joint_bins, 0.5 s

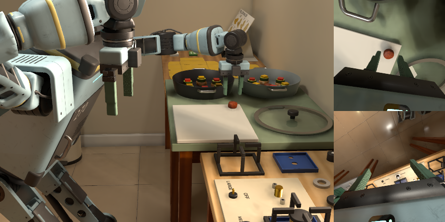R joints 28 118 33 116 -49 102 -140, 339 -366 310, 0 0 -100, 0 100 0, 110. L joints 108 60 -70 85 84 -100 -50, 550 429 77, 0 0 -100, 96 27 0, 47. Torso joints 381. Base. Camera 606 -1213 629, -18 91 -36, 98 19 0

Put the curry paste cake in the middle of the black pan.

128 128 128 128 128 128 128 255 122 124 127 128 125 134 132 109 128 128 128 128
